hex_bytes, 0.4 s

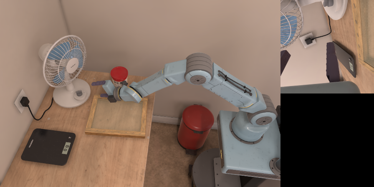R -185 929 737, -87 42 27, 40 91 -13, 72. Base. Camera 1945, 0 78 63, 100 0 0

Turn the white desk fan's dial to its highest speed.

done
